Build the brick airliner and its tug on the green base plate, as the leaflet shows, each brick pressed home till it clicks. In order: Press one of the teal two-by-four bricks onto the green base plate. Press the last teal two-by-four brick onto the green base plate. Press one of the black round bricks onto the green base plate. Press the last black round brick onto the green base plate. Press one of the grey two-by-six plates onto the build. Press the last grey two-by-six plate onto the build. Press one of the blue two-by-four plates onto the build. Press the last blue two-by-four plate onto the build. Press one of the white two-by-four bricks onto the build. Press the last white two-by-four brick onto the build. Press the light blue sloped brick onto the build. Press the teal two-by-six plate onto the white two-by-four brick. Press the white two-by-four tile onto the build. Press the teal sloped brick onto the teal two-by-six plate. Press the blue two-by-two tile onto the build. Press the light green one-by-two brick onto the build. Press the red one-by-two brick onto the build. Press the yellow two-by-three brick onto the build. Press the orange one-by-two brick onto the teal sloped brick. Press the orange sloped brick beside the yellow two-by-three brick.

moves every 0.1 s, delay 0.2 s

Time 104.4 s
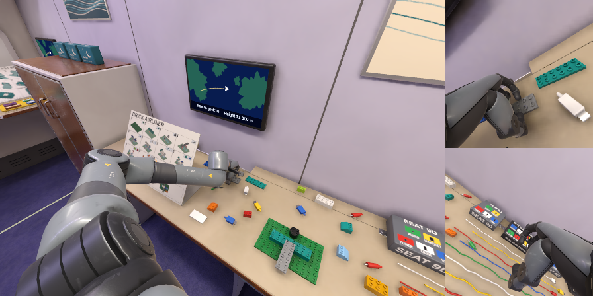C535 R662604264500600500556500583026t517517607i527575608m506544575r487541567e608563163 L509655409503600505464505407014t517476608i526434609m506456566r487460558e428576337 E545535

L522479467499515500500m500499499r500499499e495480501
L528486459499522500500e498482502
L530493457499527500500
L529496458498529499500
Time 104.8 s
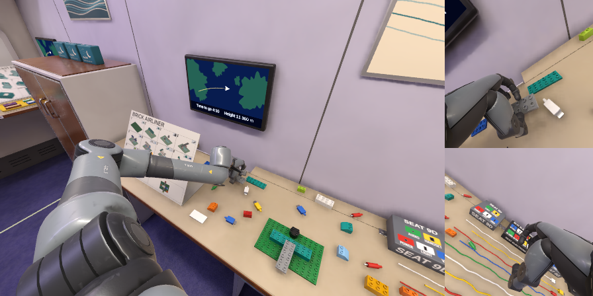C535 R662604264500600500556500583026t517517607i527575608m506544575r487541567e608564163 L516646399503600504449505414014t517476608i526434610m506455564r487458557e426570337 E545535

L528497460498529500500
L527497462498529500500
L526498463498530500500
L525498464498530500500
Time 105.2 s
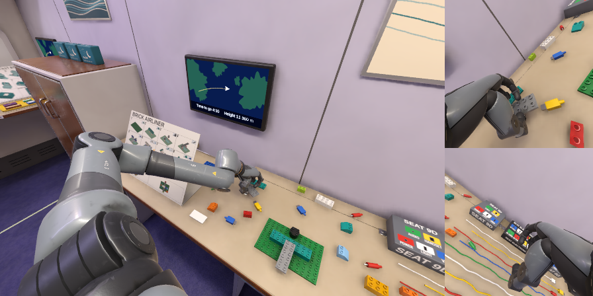C535 R662604264500600500556500583026t517517607i527575608m506544575r487541567e608564163 L529645381504600500418504443014t517476608i526434610m506455564r487458556e427565338 E545535

L526497464498530500500
L526497463499530501500
L527497461499529501500
L529497458499529501500
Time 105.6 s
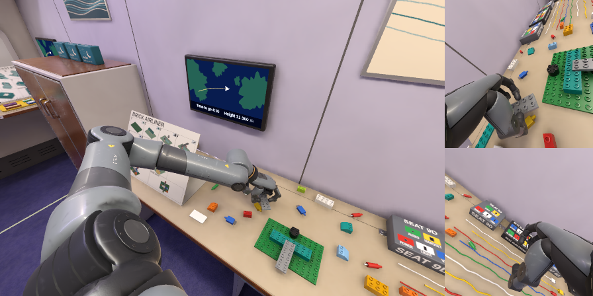C535 R662604264500600500556500583026t517517607i527575608m506544575r487541567e608564163 L540643366503600496401503484014t517476608i526434610m506455564r487458556e433563342 E545535

L530498456499528501500
L530499458499524501500e532513508
L527501462499519501500e530512506
L518505474499511500500e521510503
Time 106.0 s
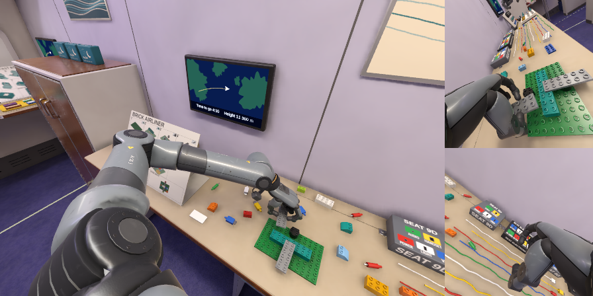C535 R662604264500600500556500583026t517517607i527575608m506544575r487541567e608564163 L553643347500600494403501526014t517476608i526434610m506455564r487458556e444568346 E545535

L509508487
L503505496
L500502499
hold
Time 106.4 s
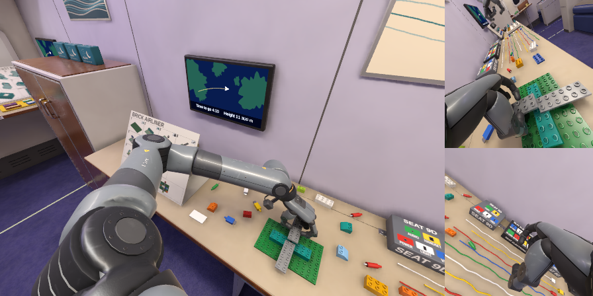C535 R662605264500600500556500583026t517517607i527575608m506544575r487541567e608564163 L560645338499600493408501539014t517476608i526434610m506455564r487458556e453572347 E545535

hold
hold
hold
L499500501
hold
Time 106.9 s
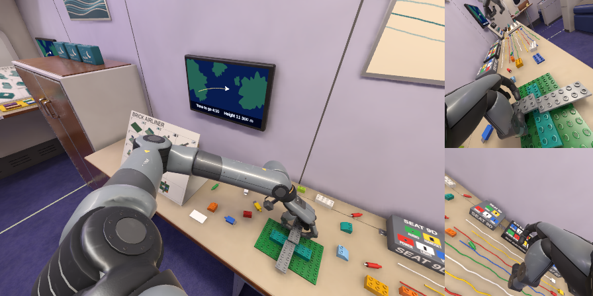C535 R662604264500600500556500583026t517517607i527575608m506544575r487541567e608564163 L560645337499600493408502539014t517476608i526434610m506455564r487458556e453573347 E545535

L500500501
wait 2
L500499500
L500502501501501500500
L501506504501503499500t501497498i500506498r500499500
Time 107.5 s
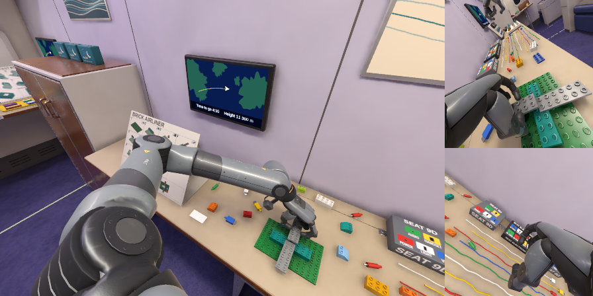C535 R662604264500600500556500583026t517517607i527575608m506544575r487541567e608564163 L560645338499600493408502539014t517476608i526434610m506455564r487458556e453573347 E545535

L501509504501504499500
L500508501
L500505500t501498498i500505497
L500502501
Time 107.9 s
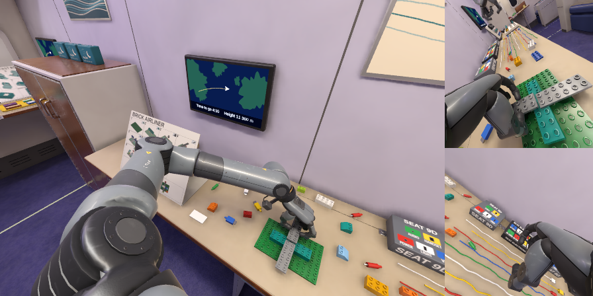C535 R662604264500600500556500583026t517517607i527575608m506544575r487541567e608564163 L560648339499600494409502542014t517475608i526434610m506455564r486457556e454574347 E545535

Lr500500501
L498501500i499506498
L497501499t500496498i499508497
L499501498i499509497
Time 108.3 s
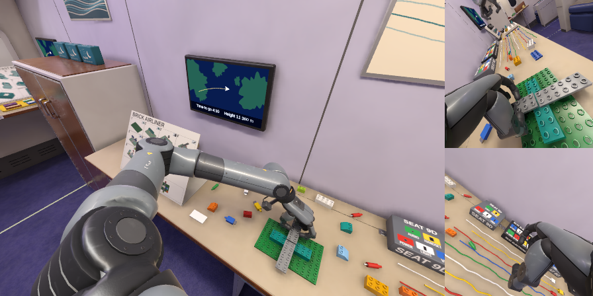C535 R662604264500600500556500583026t517517607i527575608m506544575r487541567e608564163 L560648339500600494410502543014t517475608i526434609m506455564r486457557e455575347 E545535

L501501498r500500499
L502501499i499508497
L502503500
L500505501i499507497
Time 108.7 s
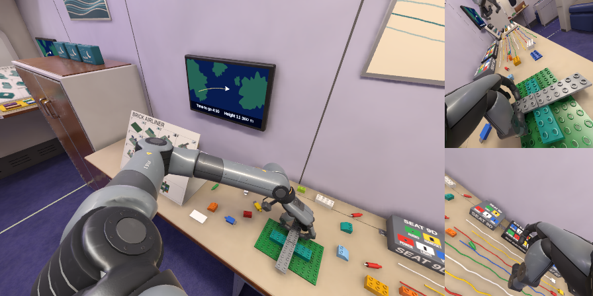C535 R662604264500600500556500583026t517517607i527575608m506544575r487541567e608564163 L560648339500600495409502542014t517475608i526434610m506455564r486457557e455574347 E545535

L499507501t501492497i499512495m500500501r500501501
L499511501t502486494i499517491
L499513501t502484493i499519490
L499514501m500500499r500499500
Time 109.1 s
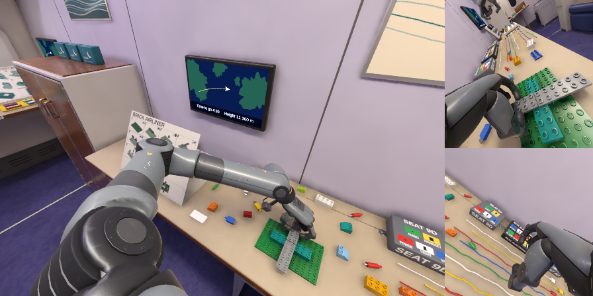C535 R662604264500600500556500583026t517517607i527575608m506544575r487541567e608564163 L560649339500600495410502542014t517475607i526434609m506455564r486458557e455575348 E545535

L499515501t502483494
Lr500499499
hold
hold
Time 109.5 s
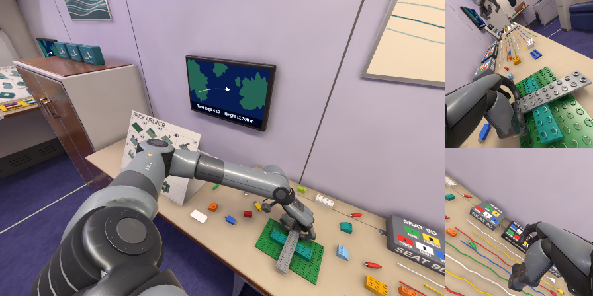C535 R662604264500600500556500583026t517517607i527575608m506544575r487541567e608564164 L561650340501600495409503542015t517475607i526434609m506455563r486457557e456576348 E545535

R493505506 L499509501t501491497i499510496
R482511509500501500500 L499504501t500499500i500501500
R467518513500502500500 L499502501t500501500i500499500r500500501
R454522517501503500500 L499500501t500502500i500498500
R448524518501503500500 Lt500503500i500497500
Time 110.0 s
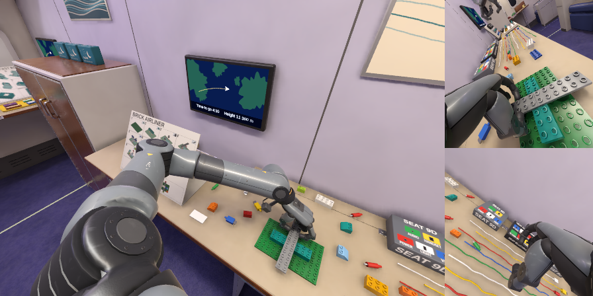C535 R656607266500600500557500582026t517517607i527575608m506544575r487541567e607564162 L560650339500600495409502542015t517475607i526433609m506455563r486457556e455575347 E545535

R447525518501504500500 L500498500t500504500i500497500
R447525518501504499500 L500490500t500506500i501493500m500501504r500502503
R449525519501504499500 L497481504500499500500t500504500m500502507r500501505
R453525523502504500500 L484479517501491499500m500502508r500501505
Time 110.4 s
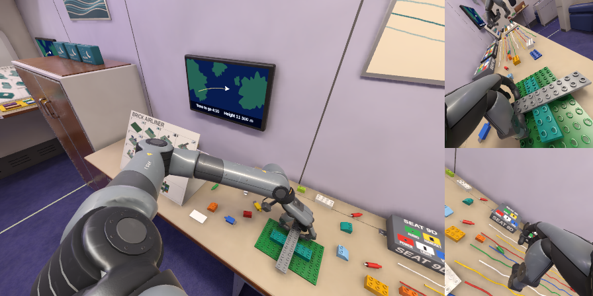C535 R634618273501600502562498579026t517517607i527575608m506544575r487541567e606571162 L560649339499600494409502542020t517479607i526430609m506455563r486457557e455575347 E545535

R456525528502504500500 L470483531502482499500m500500506r500501505
R454524529501504499500 L463491540503475500500m500499505r500501504
R451524525501504499500 L462497541504471501500r500501504
R447525515501503499500e490531525 L465500538504470501500
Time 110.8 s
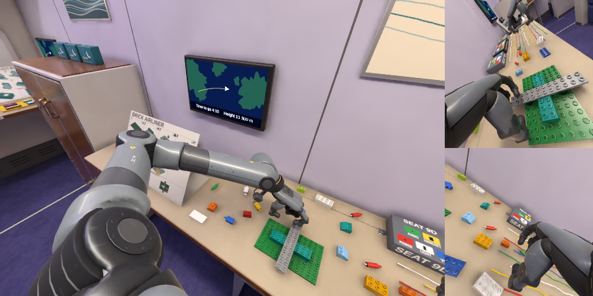C535 R613629284502600504567496574026t517517607i527575608m506544575r487541567e605587171 L551641349501600497403502525025t517482607i527425609m506457572r487459564e445568346 E545535

R447524505501502500500 L468500534504470501500
R461519500500501500500 L470500532504469501500
R478514498500501500500 L472500532504469501500
R491508498 L473501532503469502500
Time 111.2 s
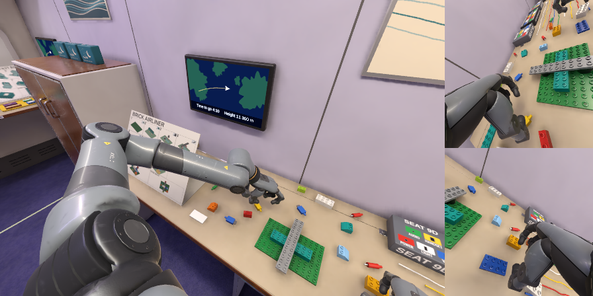C535 R591639289503600505570495571026t517517607i527575608m506544575r487541567e601602182 L536640365499600503402500480025t517482607i527425609m506456575r487459567e432561341 E545535

L473501531503469503500
L474501530503469503500e497498498
L474500530502469503500
L474500531502469504500
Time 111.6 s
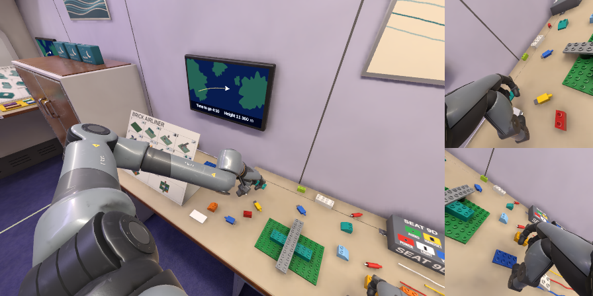C535 R587642289503600505570494571026t517517607i527575608m506544575r487541567e598605183 L523641378493600506421498438025t517482607i527425609m506456575r487459567e426560337 E545535

L474501531501469504500
L474500531501469504500
L472500531501470504500
R500500500 L471500532500470504500
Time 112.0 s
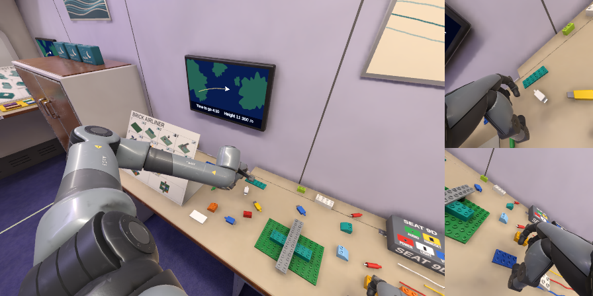C535 R587642288503600505570495571026t517517607i527575608m506544575r487541567e598605183 L511641392486599503458496409025t517482607i527425609m506456575r487459567e426561338 E545535

L470501535499469504500
L468501538499470505500
L466501540498471505500
L466500540498473503500
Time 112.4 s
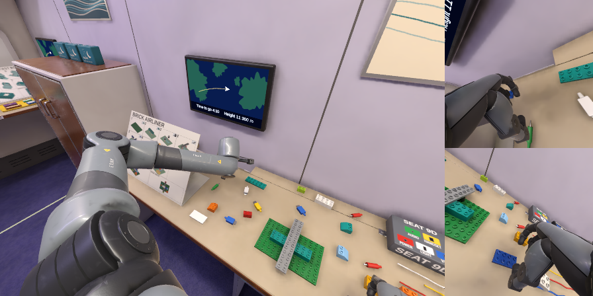C535 R587642289503600505570495571026t517517607i527575608m506544575r487541567e598605183 L498642406480598494504495400025t517482607i527425609m506456575r487459567e431566340 E545535

L467500537499477502500
L474500528499484502500e517506506
L484501518499491502500e513503504
L493500509500496501500e506502501
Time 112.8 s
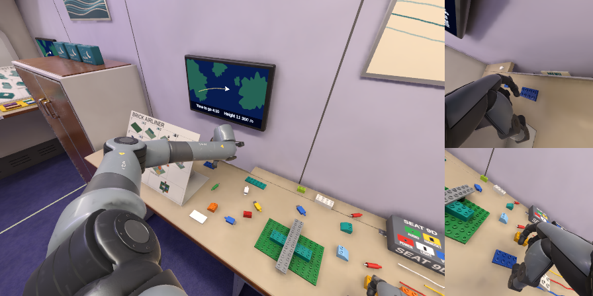C535 R587642288503600505570495571026t517517607i527575608m506544575r487541567e598605183 L483642422480597484541493409025t517482607i527425609m506456575r487459567e439571343 E545535

Le501500500
hold
hold
hold
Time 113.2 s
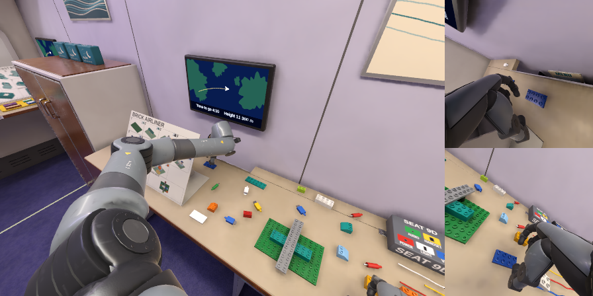C535 R587642289503600505570495571026t517517607i527575608m506544575r487541567e598605183 L480642426480596482546493412025t517482607i527425609m506456575r487459567e442572344 E545535

hold
hold
L501500499
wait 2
L500500500
hold
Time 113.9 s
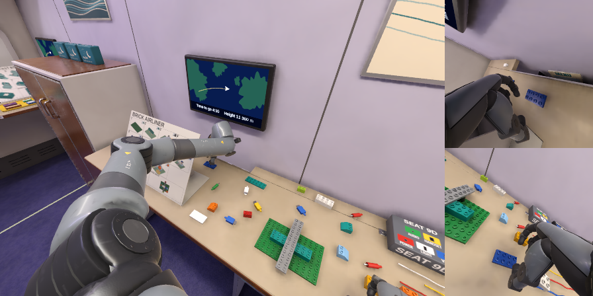C535 R587642289503600505570495571026t517517607i527575608m506544575r487541567e598605183 L480642425480596482546493411025t517482607i527425609m506456575r487459567e442572344 E545535

R498507502
R496519506
R496526507
R498524504
R499519501
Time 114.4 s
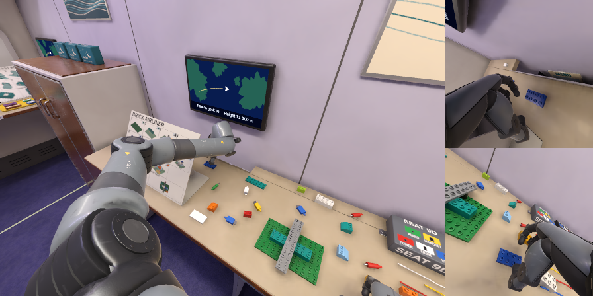C535 R586647290503600504570495571026t517517607i527575608m506544575r487541567e597607184 L480642425480596482546493411025t517482607i527425609m506456575r487459567e442572344 E545535

R500513500
R500508499t500505500i499496500
R500505499
R500503500i499496500e502498500
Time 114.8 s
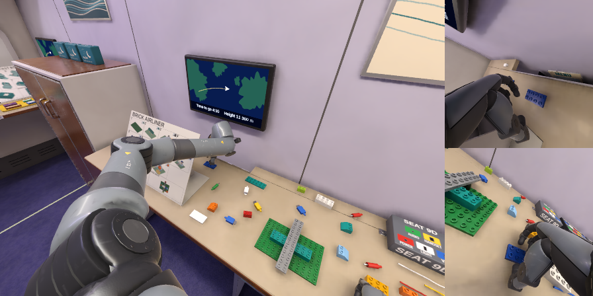C535 R586655291503600504570495571026t517517607i527575608m506544575r487541567e595609184 L480642425480596482546493411025t517482607i527425609m506456575r487459567e442572344 E545535

Ri500496500
Ri500496501
Rt501503501i500496501
R501502500i500495501
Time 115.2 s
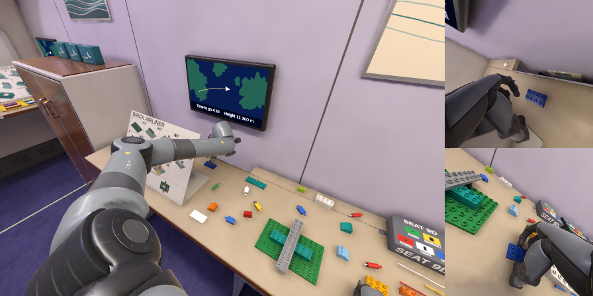C535 R586655291503600505570495571020t517521607i526570608m506544575r487541567e596609184 L480642426480596482546493411025t517482607i527425609m506456575r487459567e442572345 E545535

Rt501504501i500495500
Rt500504500i500499499
Rt501501500i500498499
Rt501503499i500496498m500500498r500500498
R501502500m500500497r500500497
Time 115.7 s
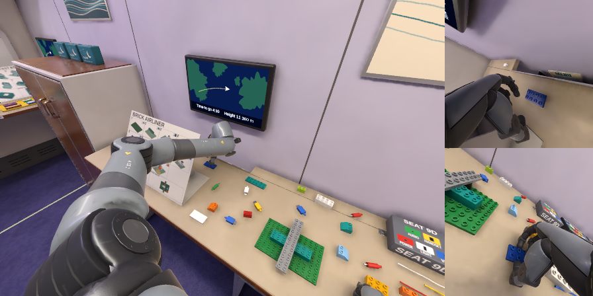C535 R586655291503600505570495571016t517523607i526566609m506544575r487541567e596609184 L480642426480596482546493411025t517482607i527425609m506456575r487459567e442572345 E545535

R501501500t501503499i500495498
R501500500t500503499i499494498m500500497r500500497
R501499500t500504499m500500497r500500497
Ri499493497m500500497
R500498500t500505498i499492497m500500497r500500497
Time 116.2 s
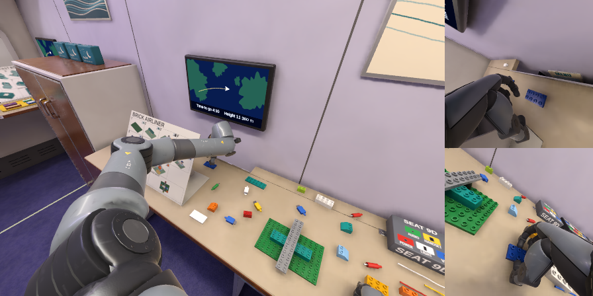C535 R586655291503600505570495571015t517524608i526566609m506544572r487541563e595609184 L480642425480596482546493411025t517482607i527425609m506456575r487459567e442572344 E545535

R500497500
R500497500m500500497r500500497
R500492502
R501483507
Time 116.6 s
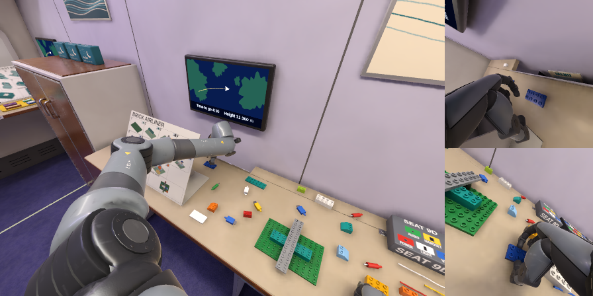C535 R586654291503600505570495571014t517524608i526566609m506544568r487541560e596609184 L480642425480596482546493411025t517482607i527425609m506456575r487459567e442572344 E545535

R494477516500500501500m500500497r500501499
R480476528500500502500
R470481539500500503500e495510550
R467488547500500503500m500501499r500501499e491508557
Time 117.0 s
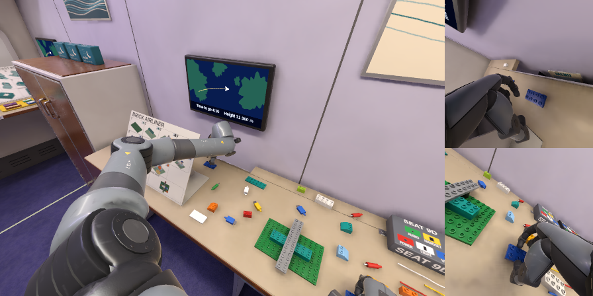C535 R585648294502600505570495571014t517524608i526566610m506544565r487541558e596609188 L480642426480596482546493411025t517482607i527425609m506456575r487459567e442572345 E545535

R467492550501501503500e486506557
R469495548501501503500e482503554
R475500538500500503500e484500541
R484506523
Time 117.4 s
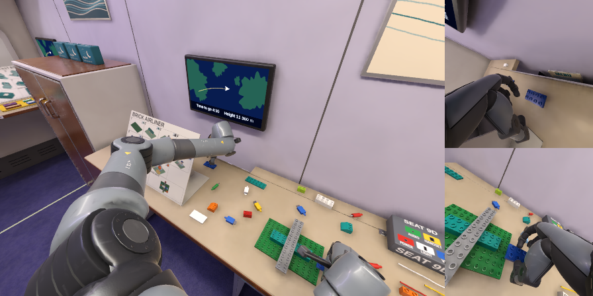C535 R571642313498600505571498570014t517524608i526566610m506545563r487542557e592612211 L480642425480596482546493411025t517482607i527425609m506456575r487459567e442572344 E545535

R493507510501500500500
hold
R501501500
hold
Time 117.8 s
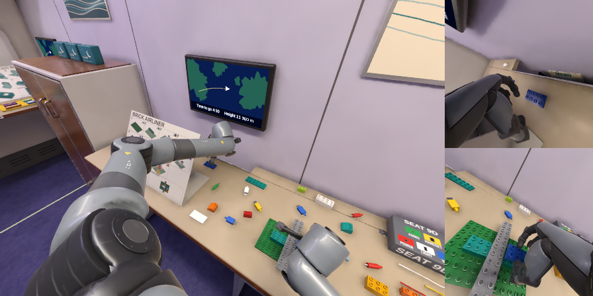C535 R563643325496600505571500570014t517524608i526566610m506545563r486542557e587613224 L480642425480596482546493411025t517482607i527425609m506456575r487459567e442572344 E545535

hold
R501504498498499500500
R501508498497497499500t501504498i499494498r500501500
R501509499498498499500
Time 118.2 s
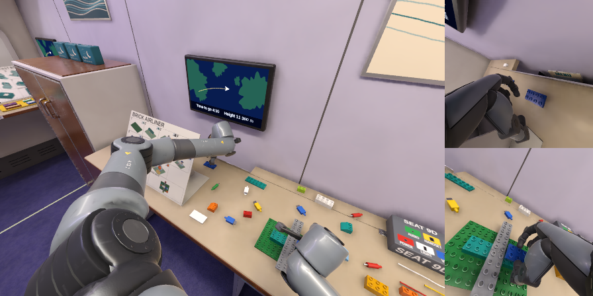C535 R563644325496600505571499570014t517524608i526566610m506545563r486542557e587613224 L480642425480596482546493411025t517482607i527425609m506456575r487459567e442572344 E545535

R500507500
R500504499t501503498
R501501499i500494497
R501501501
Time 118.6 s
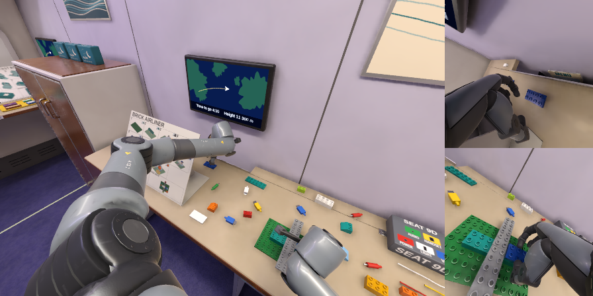C535 R564647324496600502569501572014t517525608i526566610m506545563r486543557e586613223 L480642425480596482546493411025t517482607i527425609m506456575r487459567e442572344 E545535

R500501502
R498501502i500495498m500500501
R497501500i500494498
R498501498
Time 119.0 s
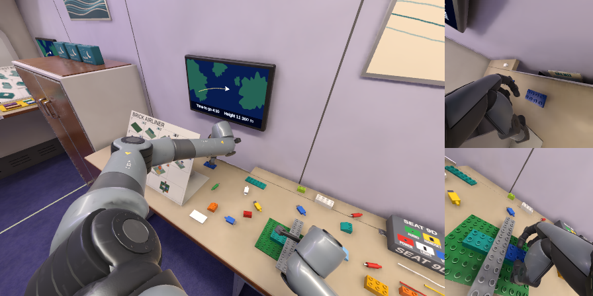C535 R564647325496600502569501572014t517525608i526566610m506545563r486543557e586613224 L480642426480596482546493411025t517482607i527425609m506456575r487459567e442572344 E545535

R500501497
R502503498
R502506500t500505497i499492496
R501509501499500500500t501511496i499486494m500499501r500499501
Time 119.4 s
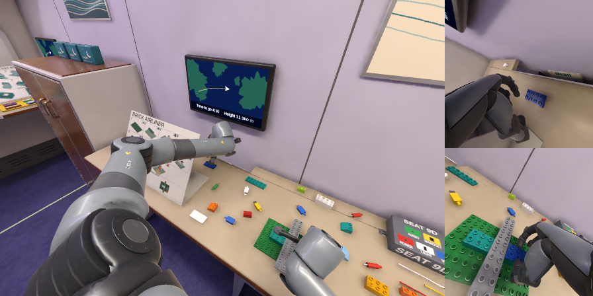C535 R563647324496600502569501572014t517525608i526566610m506545564r486543557e586613223 L480642425480596482546493411025t517482607i527425609m506456575r487459567e442572344 E545535

R501512501t502516493i499482490
R501514501t502517493
R501514500m500500499r500500499
Rt503517494
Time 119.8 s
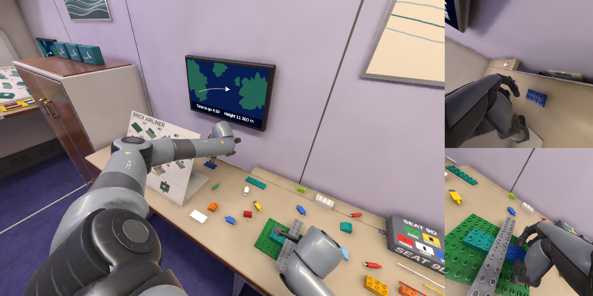C535 R563648325497600503569501572014t517525607i526566609m506544565r486542557e586613224 L480641426480596482546493411025t517482607i527425609m506456575r487459567e443572345 E545535

hold
hold
L505514502
L508525503
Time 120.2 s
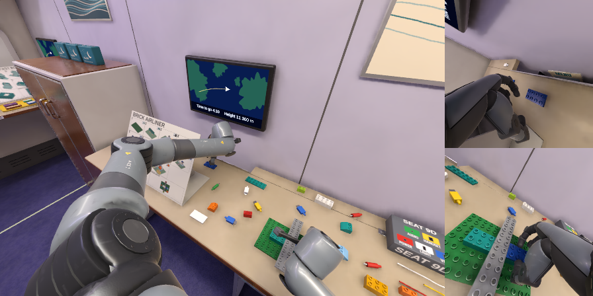C535 R563649325497600503569500572014t516525607i526567609m506544564r486542556e586614224 L480641426480596482546493411025t517482607i527425609m506456575r487459567e443572345 E545535

L507528503
L503523503
L501518502
L501513502
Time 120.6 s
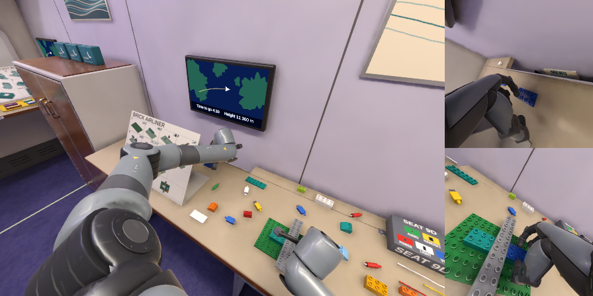C535 R563649325497600503569500572014t516525607i526567609m506544564r486542556e586614224 L482650426480596482546493411025t517482607i527425609m506456575r487459567e446577345 E545535

L501509501
L501507501
Li500499501
Li500499502
